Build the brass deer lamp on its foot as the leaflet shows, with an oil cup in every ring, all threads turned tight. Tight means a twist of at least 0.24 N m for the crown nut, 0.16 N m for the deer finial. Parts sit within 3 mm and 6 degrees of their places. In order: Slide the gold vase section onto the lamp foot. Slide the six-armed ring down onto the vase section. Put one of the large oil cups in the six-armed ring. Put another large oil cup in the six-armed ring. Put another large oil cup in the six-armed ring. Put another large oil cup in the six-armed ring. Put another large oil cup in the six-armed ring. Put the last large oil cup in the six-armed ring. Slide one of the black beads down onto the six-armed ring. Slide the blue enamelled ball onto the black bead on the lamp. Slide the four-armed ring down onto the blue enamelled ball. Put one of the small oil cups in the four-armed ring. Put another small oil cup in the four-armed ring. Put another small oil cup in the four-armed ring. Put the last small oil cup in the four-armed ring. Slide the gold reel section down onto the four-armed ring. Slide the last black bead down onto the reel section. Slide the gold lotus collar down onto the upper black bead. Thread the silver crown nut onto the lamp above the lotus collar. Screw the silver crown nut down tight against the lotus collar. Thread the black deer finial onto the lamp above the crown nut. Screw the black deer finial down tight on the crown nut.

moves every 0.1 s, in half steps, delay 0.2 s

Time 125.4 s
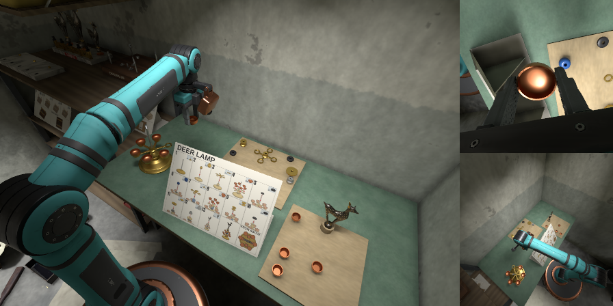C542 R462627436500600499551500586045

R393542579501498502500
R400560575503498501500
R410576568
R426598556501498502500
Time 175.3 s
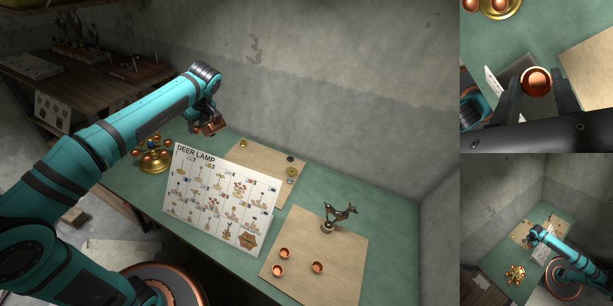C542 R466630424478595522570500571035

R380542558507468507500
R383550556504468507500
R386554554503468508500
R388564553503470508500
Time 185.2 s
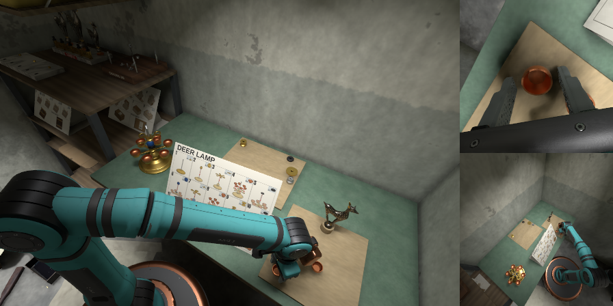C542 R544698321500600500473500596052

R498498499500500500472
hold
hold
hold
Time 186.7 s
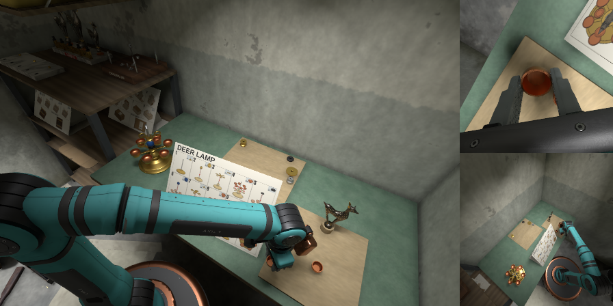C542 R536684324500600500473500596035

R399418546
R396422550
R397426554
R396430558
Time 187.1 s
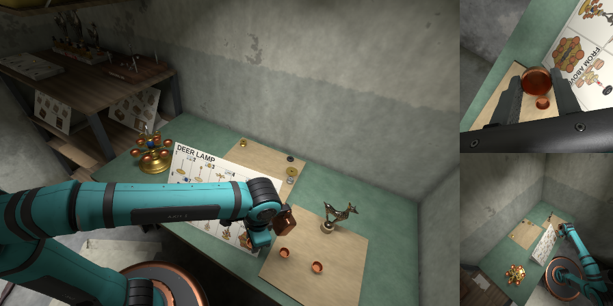C542 R517667333500600500473501596035

R398434560
R397436562
R396438564
R397440568
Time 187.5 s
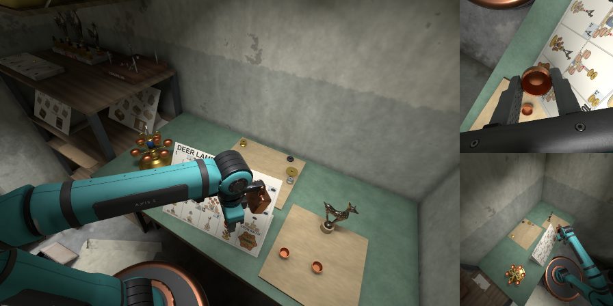C542 R499656343500600499473501596035

R399444571
R400446575
R401448576501498502500
R400450580
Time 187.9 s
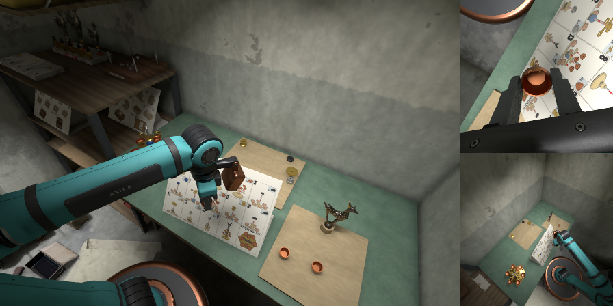C542 R481646355501600499473501596035

R403452583
R404454586
R405456589
R404460591
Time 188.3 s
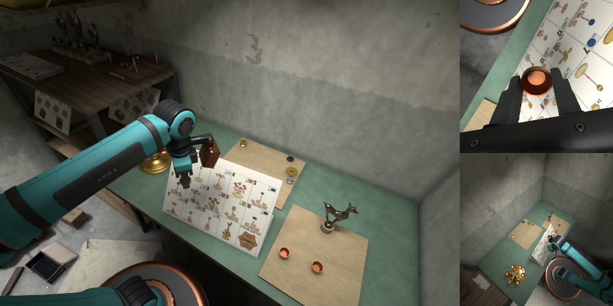C542 R464637370501600499472501596035

R406462593
R409466596
R410468599
R410474601
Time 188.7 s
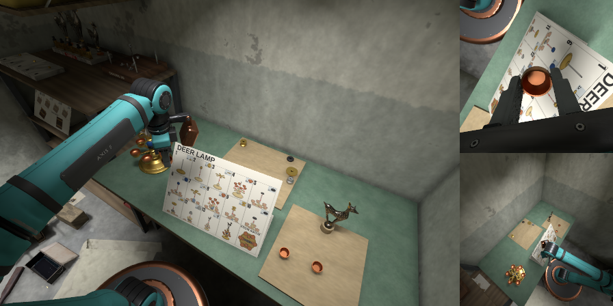C542 R450631383501600499472501596035

R411478603
R415482606
R416486609
R418492609
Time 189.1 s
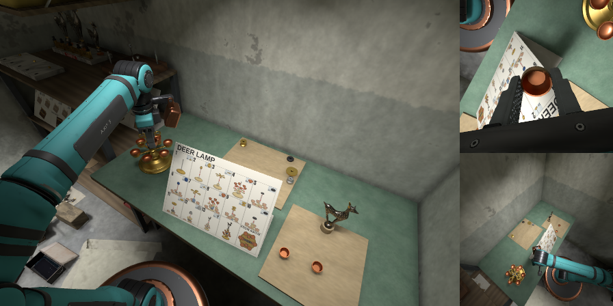C542 R433626403501600500472501596035

R419498612
R423504613
R426514616
R431526615
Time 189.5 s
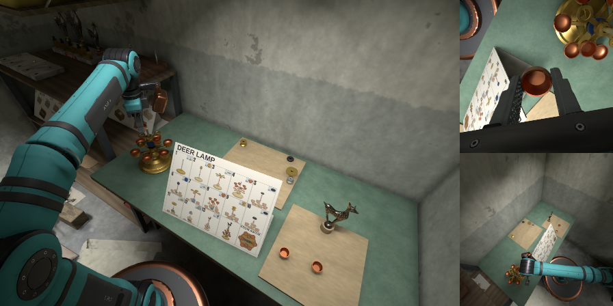C542 R419626422500600499472501596035

R433538614
R441552610
R448568604
R457588589
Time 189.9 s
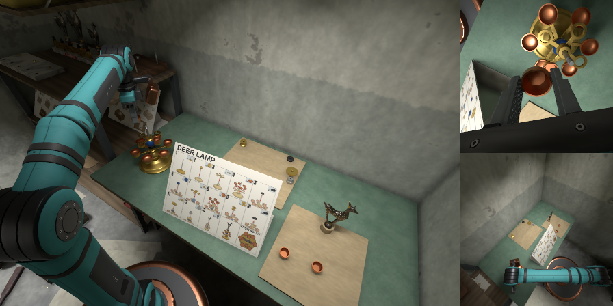C542 R407631442500600499472501596035

R468602574
R478604552
R488596534
R495576517
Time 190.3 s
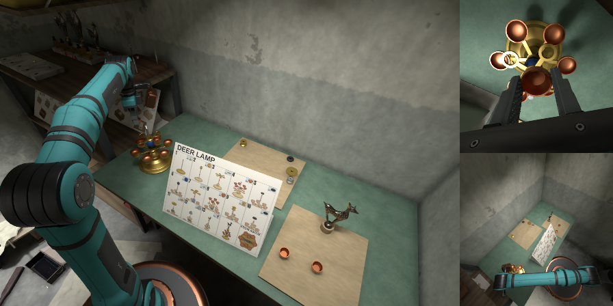C542 R401645455500600499472501596035

R498554508
R499530502
hold
hold
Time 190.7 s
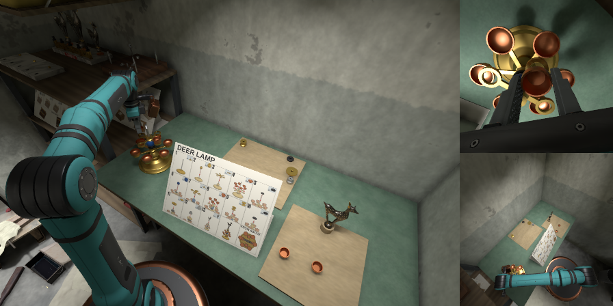C542 R400659458500600500472500596035

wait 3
R503498497
R505498497
hold
R503496497
hold
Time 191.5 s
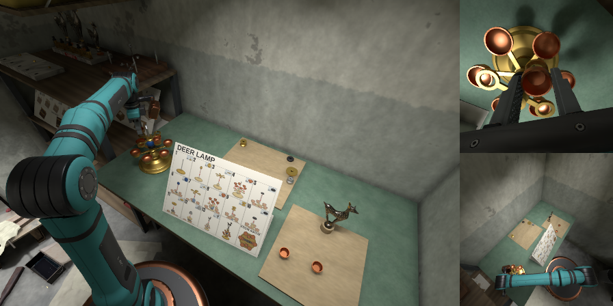C542 R400660458500600500472500596035

hold
R501502498
R501508498
R501514498
R501516498
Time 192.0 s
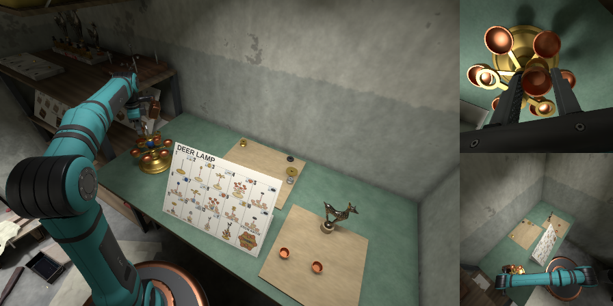C542 R401660458500600500472500596035

R501514498
R501508498
hold
hold
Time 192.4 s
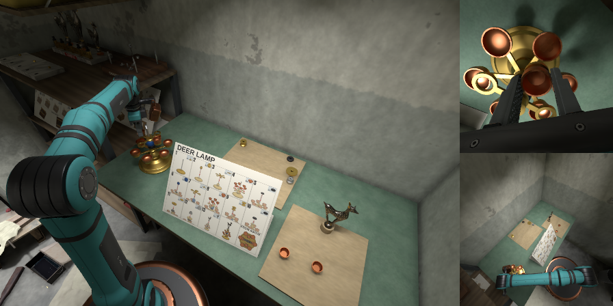C542 R400663458500600500472500596035

R501498498
hold
hold
R502498499500498500511
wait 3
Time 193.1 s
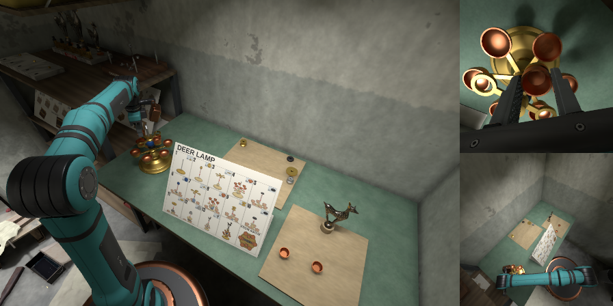C542 R401663458500600500471500596046

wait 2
R501490496
R500480494
R503462484
R507448471
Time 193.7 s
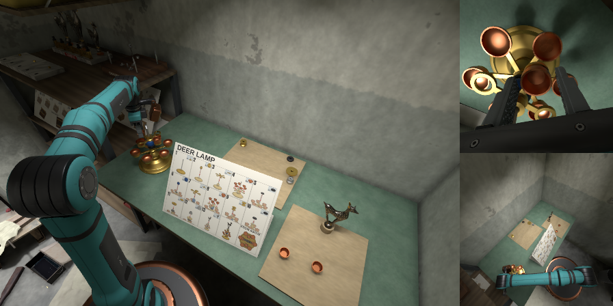C542 R401662458500600500471500596046

R516434442
R525426418
R534428395
R541434387
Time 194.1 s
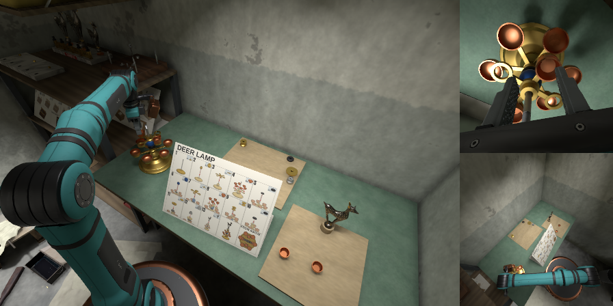C542 R403653450500600500471500596046

R546446384
R553452382500500500503
R556458383
R561462383
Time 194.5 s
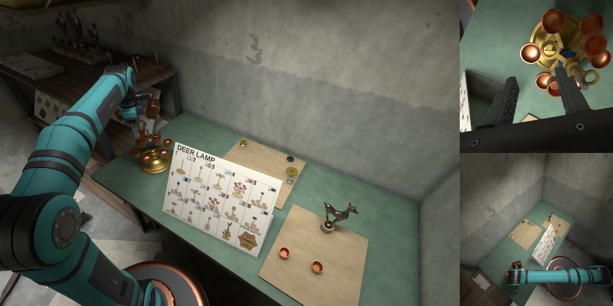C542 R410642431499600500471500596049

R566468384
R570472385
R576476387
R577478390
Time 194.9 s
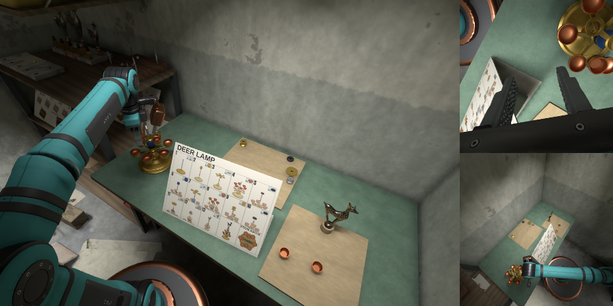C542 R422637411499600501471499596049

R583482393
R586484396
R592488398
R595490401
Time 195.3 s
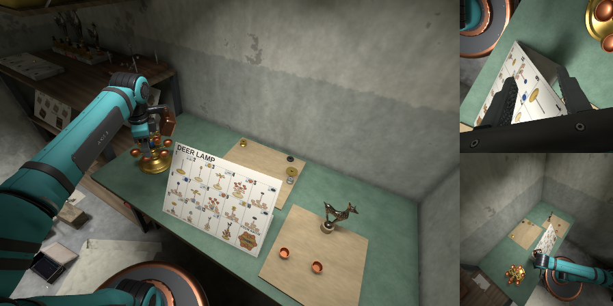C542 R436633392499600501471499596049

R595494408
R595496414
R596500418
R599504421
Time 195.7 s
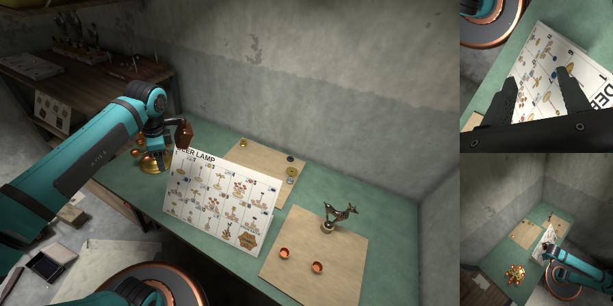C542 R452632376498600501471499596049

R602506426
R603510431
R606512432
R612516434
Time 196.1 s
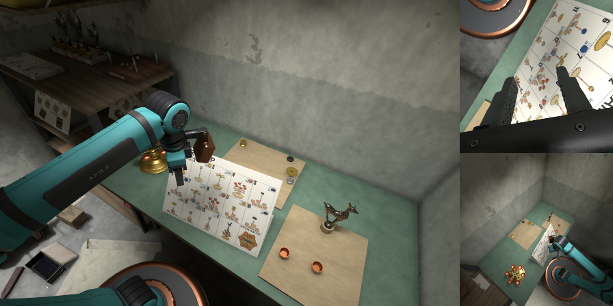C542 R467633364498600501471499596049

R620520436
R623524439
R624528442
R625534446
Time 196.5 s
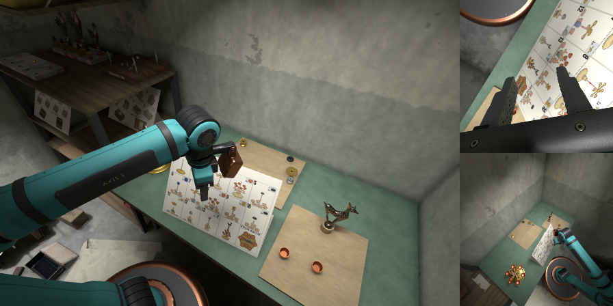C542 R488637352499600501471499596049

R625538452
R624544456
R623550460
R622556464
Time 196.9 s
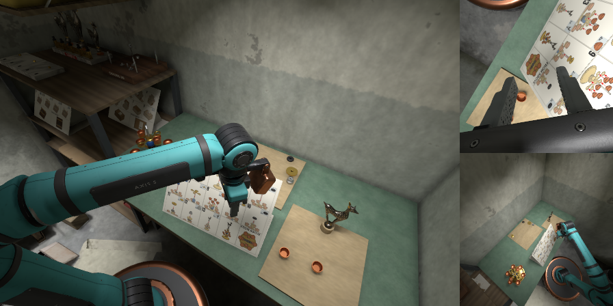C542 R507642344499600501471499596049

R620564470
R616570475499500498500
R610578481
R603588485
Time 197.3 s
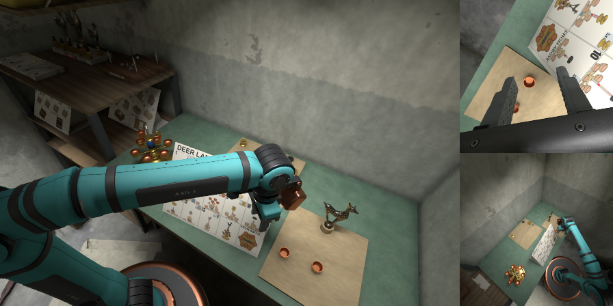C542 R530654338499600501471499596049

R593598489
R580608491
R564610496
R544606499
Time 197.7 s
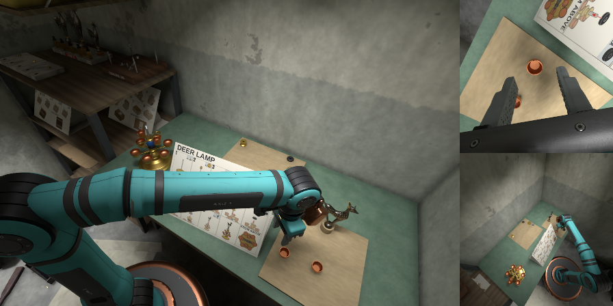C542 R547670336499600500471500596049

R525590499
R513568500
R504542499
R501520498
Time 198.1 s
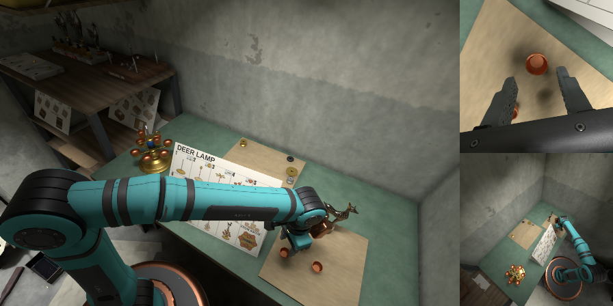C542 R553687335499600500471500596049

hold
hold
hold
hold
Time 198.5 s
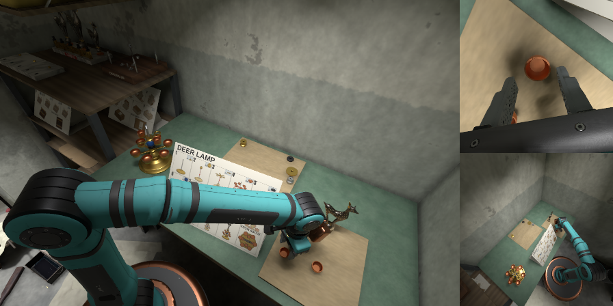C542 R553690335500600500471500596049

hold
hold
R496498501
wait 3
R496504499
R496512499
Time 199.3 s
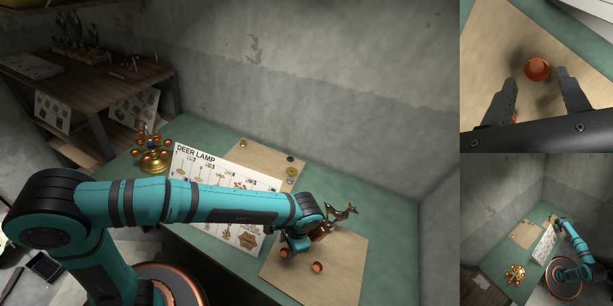C542 R553690336500600500471500596049

R496524499
R498532499
R498532499
R498528499
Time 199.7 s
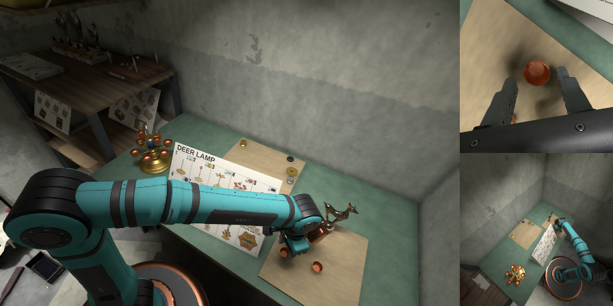C542 R553694336500600500471500596049

R497518497
R499510498
hold
hold
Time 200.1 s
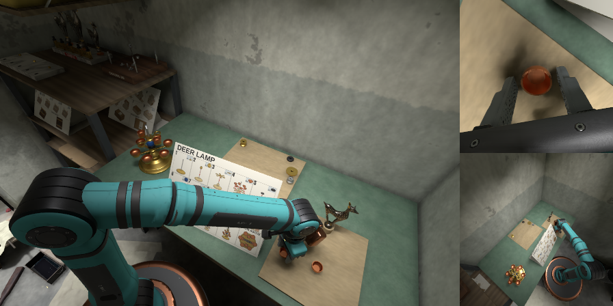C542 R553698335500600500471500596049

R498498499500500500475
hold
hold
hold
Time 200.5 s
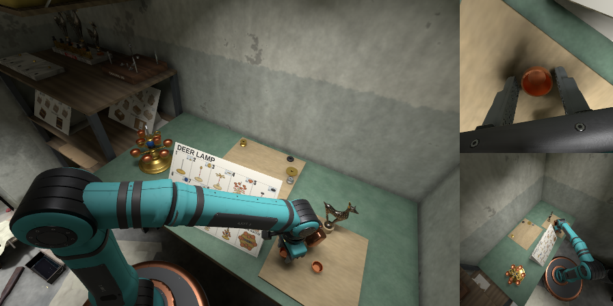C542 R553698336500600500471500596036

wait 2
R498488499
R498478499
R498454499
R498430499
R499400498
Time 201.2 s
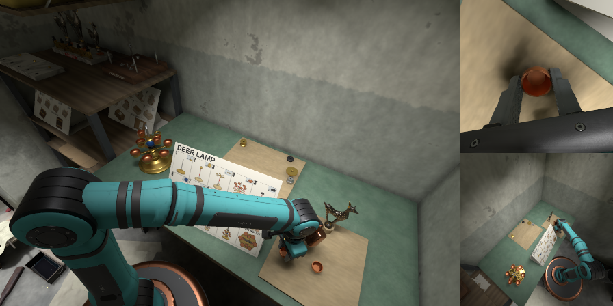C542 R553697336500600500471500596035

R499378498
R497364497
R498362499500502500500
R496360501
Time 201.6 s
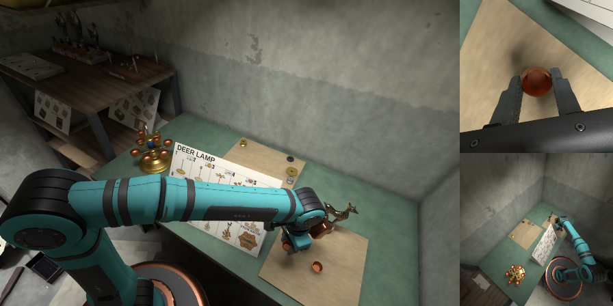C542 R553679335500600500471500596035

R493362504
R484364512
R472370523
R455380541
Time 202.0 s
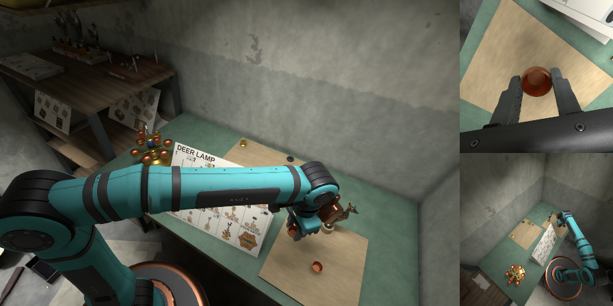C542 R552655336500600500472500596035

R438394555
R421412569
R412428578
R406446585
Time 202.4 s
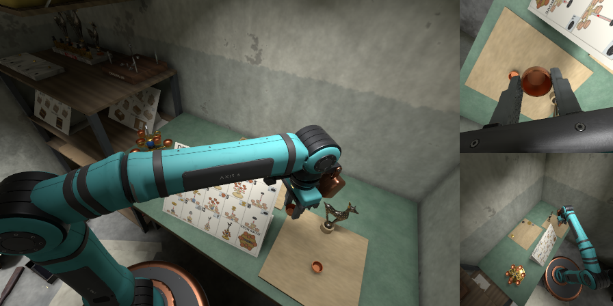C542 R544635344500600500472500596035

R403460588
R400474592
R398482593
R398490593
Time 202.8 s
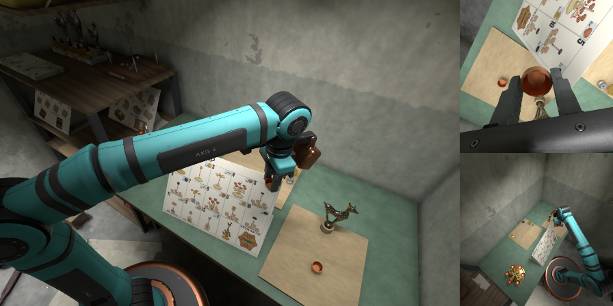C542 R531626356500600499472501596035

R398494593502502501500
R398498593
R397500595
R396500595
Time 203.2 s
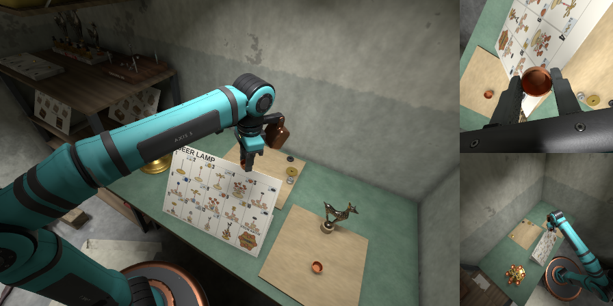C542 R511624375501600499472501596035

R396500593
R398500594
R398500594
R398500596
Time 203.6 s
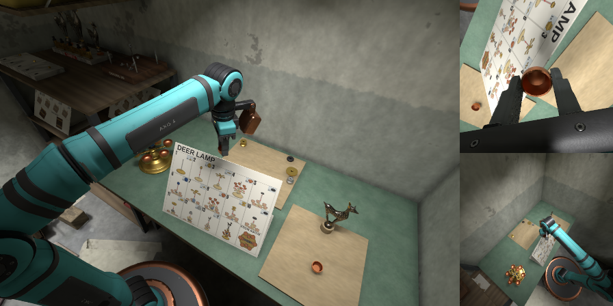C542 R493624391501600499472501596035

R398500594
R398500594
R398500594501502502500
R398500596
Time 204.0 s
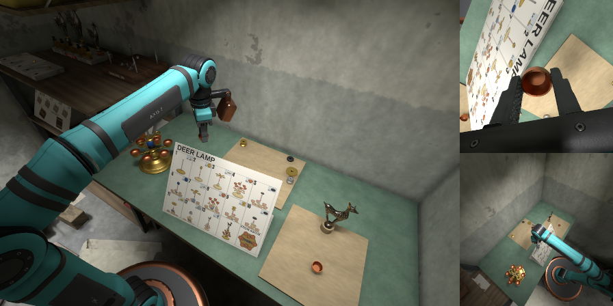C542 R476624408501600499473501596035

R398500596
R397502594
R397506594
R397512594
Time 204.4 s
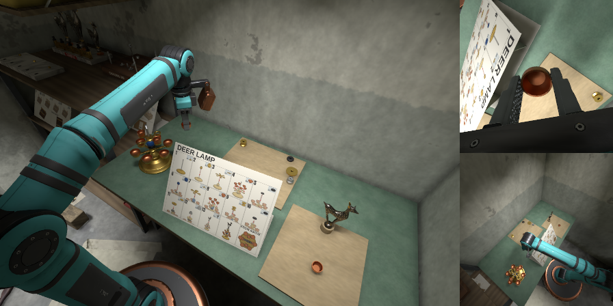C542 R458624424501600499473501596035

R399518594
R402528593
R403538589
R408554586
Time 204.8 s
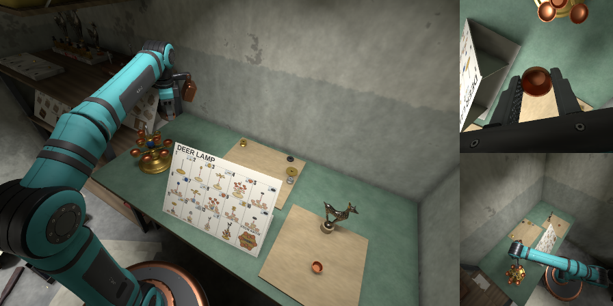C542 R441626441501600500473501596035

R414568580
R427590569
R439604556
R458608538
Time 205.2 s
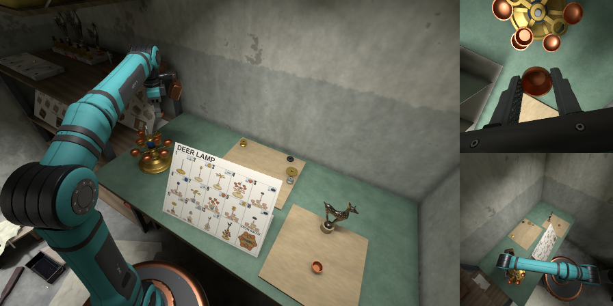C542 R425635456500600500473501596035

R473600524
R489578511
R495556503
R498530499
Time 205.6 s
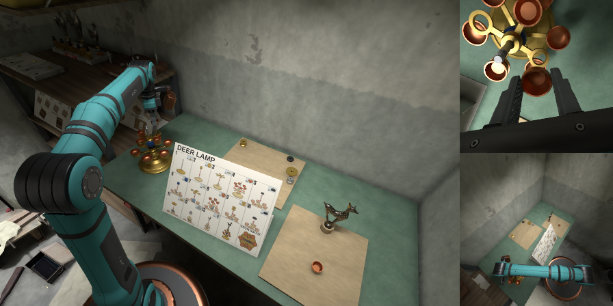C542 R418654463500600500473500596035

hold
hold
hold
hold
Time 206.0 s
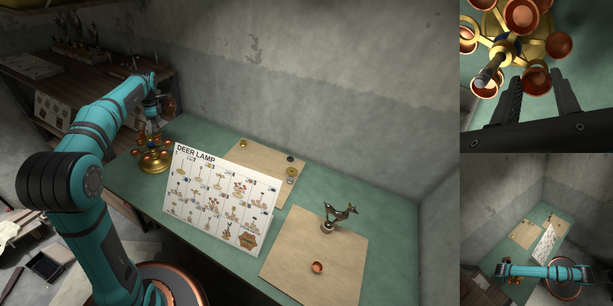C542 R417659463500600500473500596035

hold
R502498499
R505498497
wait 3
R501502498
R498508499
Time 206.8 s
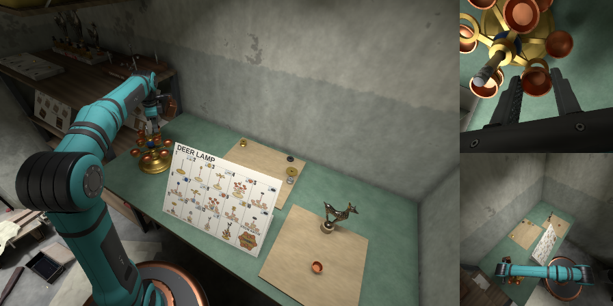C542 R418660463500600500473500596035

R498514499
R499516498
R501514498
R501508498
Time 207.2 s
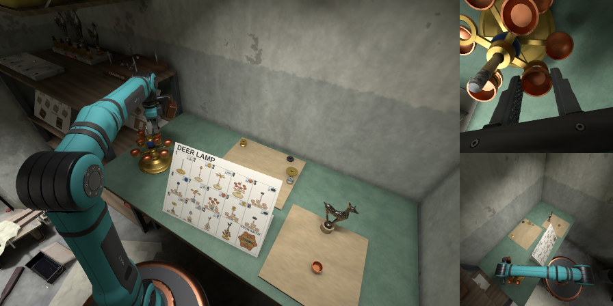C542 R417661463500600500473500596035

hold
hold
hold
R501498498500502500511
hold
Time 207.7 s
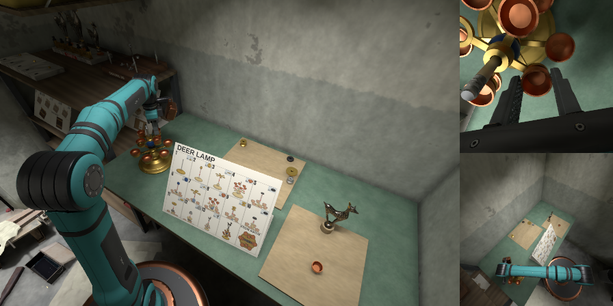C542 R417663463500600500473500596035

hold
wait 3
R501490496
R501478496
R504456493
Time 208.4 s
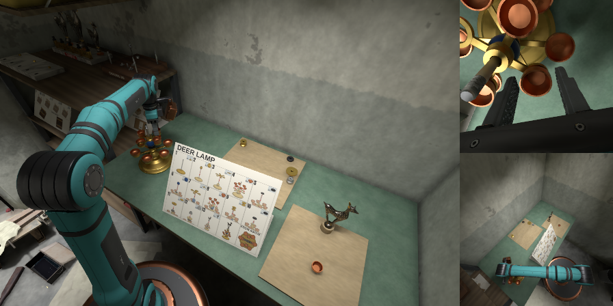C542 R417663463500600500474500597046

R506434485
R515408469
R524394450
R538394429
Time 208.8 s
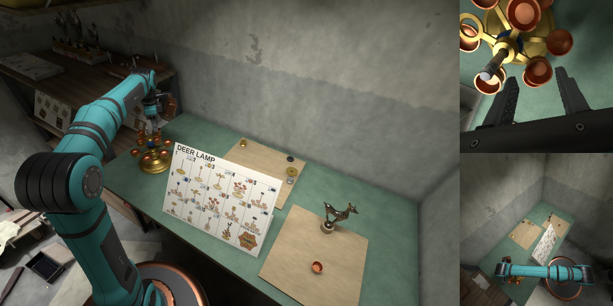C542 R418654461500600500474500597046

R548406412
R558424400
R566438393500502500503
R571456389
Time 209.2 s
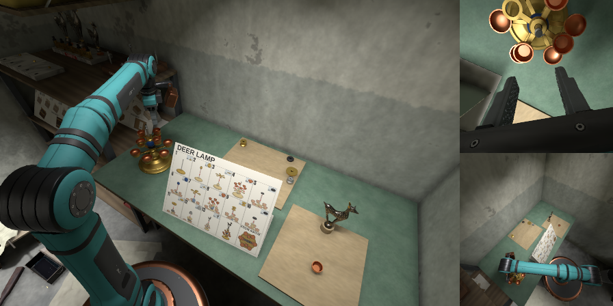C542 R426637447500600500474500597046

R575466388
R579476386
R582482389
R586490390499502498500
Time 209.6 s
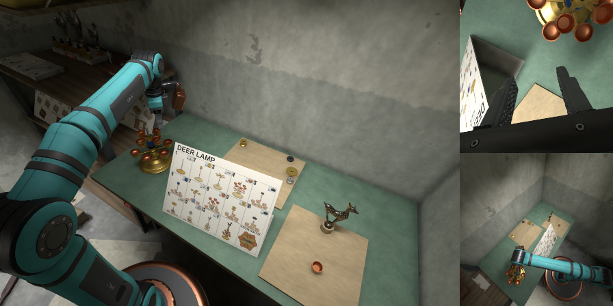C542 R439630428499600501475499597049

R588496391
R591502393
R593508393
R594512396499502498500
